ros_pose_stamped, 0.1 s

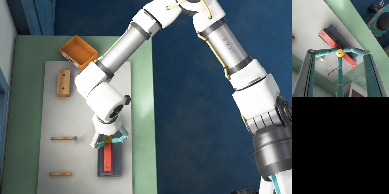R 470 -311 94, 0 0 -100, -14 99 0, 24, tips 0 -19 199, 15 10 199, -17 9 199. Base. Camera 540 180 1544, -13 -39 -91, -98 18 7
pose: {position: {x: 0.4704, y: -0.3110, z: 0.0942}, orientation: {x: 0.070, y: -0.998, z: -0.002, w: 0.002}}
gripper: {position: 0.0244}
thumb: {thumb_x: 0.0000, thumb_y: -0.0190, thumb_z: 0.1985}
index: {index_x: 0.0151, index_y: 0.0096, index_z: 0.1989}
middle: {middle_x: -0.0167, middle_y: 0.0087, middle_z: 0.1986}
base: {forward: 0.0000, left: 0.0000, turn_left: 0.000}

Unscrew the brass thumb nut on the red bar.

pose: {position: {x: 0.4709, y: -0.3110, z: 0.0949}, orientation: {x: 0.357, y: -0.934, z: 0.000, w: -0.002}}
gripper: {position: 0.0094}
thumb: {thumb_x: 0.0000, thumb_y: -0.0074, thumb_z: 0.1950}
index: {index_x: -0.0002, index_y: -0.0016, index_z: 0.1923}
middle: {middle_x: -0.0008, middle_y: 0.0013, middle_z: 0.1931}
base: {forward: 0.0000, left: 0.0002, turn_left: 0.001}
